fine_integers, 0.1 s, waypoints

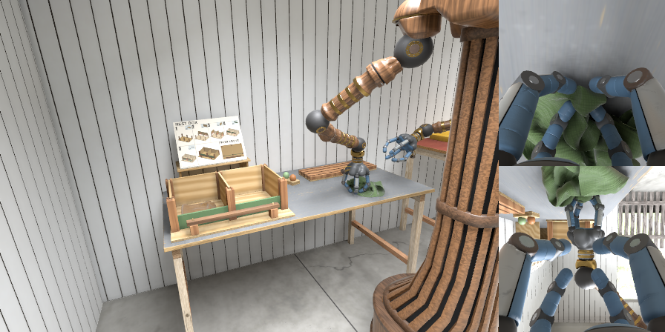R 502 -112 200, 2 91 -42, -70 31 64, 49, tips 0 -34 179, 35 0 179, 0 35 179, -34 0 179. L 492 132 15, 0 0 -100, 59 81 0, 34, tips 0 28 176, 24 0 175, 0 -25 175, -26 0 175. Base. Camera -776 1164 683, 91 -28 -30, -31 -95 -7
50189,-11168,19975,-8766,21745,13757,4950,0,-3448,17882,3471,-27,17866,-20,3462,17878,-3445,6,17903,49158,13150,1532,9722,29872,-6,3368,0,2801,17593,2429,21,17500,-12,-2528,17493,-2572,-2,17527,0,0,0

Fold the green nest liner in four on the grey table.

50175,-11214,20036,-8792,21783,13723,4908,0,-3448,17878,3480,-28,17861,-20,3469,17874,-3454,6,17898,49158,13150,1332,9803,29804,-10,4580,0,3363,17810,3276,46,17863,-12,-3358,17851,-3344,9,17831,-2,-42,-1
